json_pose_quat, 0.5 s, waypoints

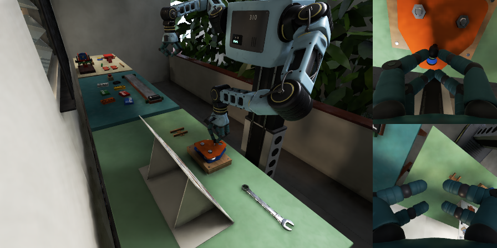R 262 -429 383, 0 0 -100, -56 83 0, 19, tips 19 -17 109, 19 18 109, -19 17 109, -19 -17 109. L 259 42 98, 0 0 -100, 17 -99 0, 10, tips 19 11 130, 19 -15 131, -19 -6 130, -19 5 130. Base. Camera 746 645 620, -41 -76 -50, -88 48 -2
{"right": {"position": [0.262, -0.429, 0.383], "rotation": [0.001, -0.292, 0.956, 0.001], "gripper": 0.019, "thumb": [0.019, -0.017, 0.109], "index": [0.019, 0.018, 0.109], "middle": [-0.019, 0.017, 0.109], "ring": [-0.019, -0.017, 0.109]}, "left": {"position": [0.259, 0.042, 0.098], "rotation": [0.000, 0.996, 0.085, 0.000], "gripper": 0.010, "thumb": [0.019, 0.011, 0.130], "index": [0.019, -0.015, 0.131], "middle": [-0.019, -0.006, 0.130], "ring": [-0.019, 0.005, 0.130]}, "base": [0.000, 0.000, 0.000]}

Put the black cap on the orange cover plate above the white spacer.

{"right": {"ring": [-0.019, -0.017, 0.108]}, "left": {"position": [0.258, 0.040, 0.091], "gripper": 0.000, "thumb": [0.019, 0.003, 0.127], "index": [0.019, -0.001, 0.126], "middle": [-0.019, 0.004, 0.124], "ring": [-0.019, -0.005, 0.125]}}
